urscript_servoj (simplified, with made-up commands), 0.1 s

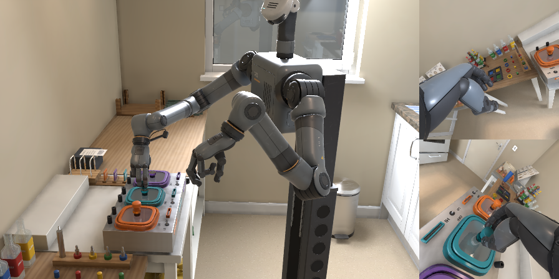R joints 40 36 -48 94 68 -59 -24, 572 -31 1017, -1 1 -100, 31 95 1, 21, tips 17 29 123, 25 67 125, 6 67 124, -14 43 56. L joints 6 37 29 130 46 -106 7, 455 436 1240, 0 -1 -100, -100 -1 0, 36, tips 17 -20 124, 26 -73 124, 6 -73 124, -13 -40 67. Torso joints 844. Base. Camera 734 1464 1767, -25 -90 -36, -96 26 1
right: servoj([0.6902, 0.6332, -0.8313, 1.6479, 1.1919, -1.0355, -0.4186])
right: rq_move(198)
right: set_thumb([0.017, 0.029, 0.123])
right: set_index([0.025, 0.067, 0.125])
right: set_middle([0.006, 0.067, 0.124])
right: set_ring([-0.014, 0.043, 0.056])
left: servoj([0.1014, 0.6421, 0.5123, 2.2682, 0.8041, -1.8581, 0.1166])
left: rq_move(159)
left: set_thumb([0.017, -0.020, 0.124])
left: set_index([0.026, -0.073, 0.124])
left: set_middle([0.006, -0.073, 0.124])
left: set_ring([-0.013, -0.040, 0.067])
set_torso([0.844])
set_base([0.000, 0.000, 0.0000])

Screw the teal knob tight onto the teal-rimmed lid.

right: servoj([0.6563, 0.6345, -0.8413, 1.6926, 1.0613, -1.0098, -0.2505])
right: rq_move(236)
right: set_thumb([0.019, 0.042, 0.120])
right: set_index([0.025, 0.060, 0.123])
right: set_middle([0.006, 0.060, 0.122])
right: set_ring([-0.013, 0.043, 0.056])
left: servoj([0.1010, 0.6419, 0.5133, 2.2696, 0.8046, -1.8588, 0.1168])
left: rq_move(158)
left: set_thumb([0.016, -0.021, 0.124])
left: set_middle([0.006, -0.074, 0.124])
set_base([0.000, 0.000, -0.0003])
